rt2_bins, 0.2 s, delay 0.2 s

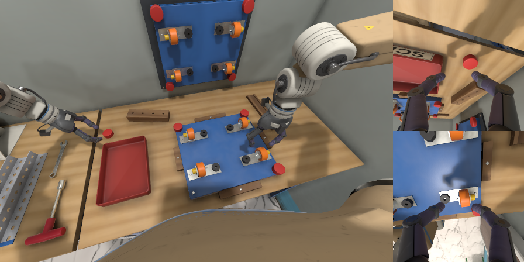R 282 -305 119, -9 0 -100, -17 -99 2, 54, tips 0 -35 146, 0 35 147. L 514 295 76, 13 -37 -92, 95 32 0, 52, tips 0 34 146, 0 -34 147. Base. Camera 92 -18 552, 56 -14 -81, -25 -97 0

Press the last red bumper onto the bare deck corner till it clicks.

0 145 141 134 128 125 128 146 128 128 128 128 128 128 137 127 119 127 129 130 149 128 128 128 128 128 128 128 128 128
